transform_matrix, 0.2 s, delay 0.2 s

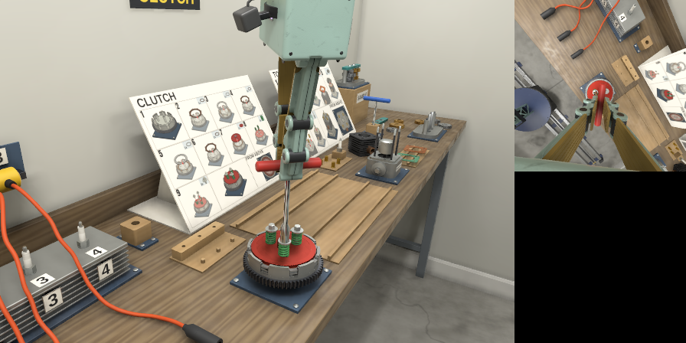R 747 -131 1046, 10 -11 -99, 72 -68 15, 14. Camera 482 373 1250, 50 -79 -36, -84 -54 2
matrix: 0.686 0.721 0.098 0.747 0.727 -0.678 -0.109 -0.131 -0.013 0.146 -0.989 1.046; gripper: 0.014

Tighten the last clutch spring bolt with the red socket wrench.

matrix: 0.669 0.735 0.107 0.746 0.743 -0.663 -0.096 -0.131 0.001 0.144 -0.990 1.050; gripper: 0.000
